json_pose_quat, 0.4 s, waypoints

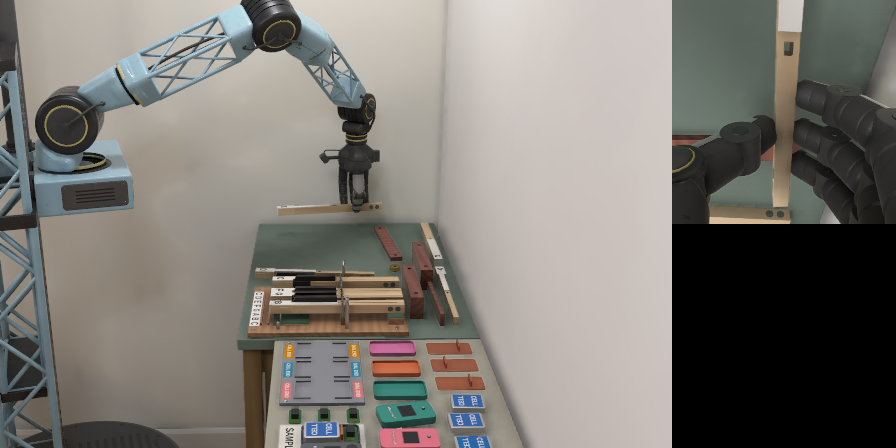R 812 196 96, 2 6 -100, 19 98 6, 7, tips 0 -16 175, 30 14 178, 0 15 178, -30 15 177. Camera 6 -2009 833, 30 90 -32, 95 -32 0
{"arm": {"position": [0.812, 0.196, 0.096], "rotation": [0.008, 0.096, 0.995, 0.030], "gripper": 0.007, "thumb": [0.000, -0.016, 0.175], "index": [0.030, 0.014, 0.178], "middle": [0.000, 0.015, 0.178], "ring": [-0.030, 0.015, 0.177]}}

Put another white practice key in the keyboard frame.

{"arm": {"position": [0.766, 0.041, 0.126], "rotation": [0.003, 0.116, 0.993, 0.033], "gripper": 0.000, "thumb": [0.000, 0.011, 0.160], "index": [0.030, -0.002, 0.172], "middle": [0.000, 0.000, 0.171], "ring": [-0.030, 0.000, 0.171]}}
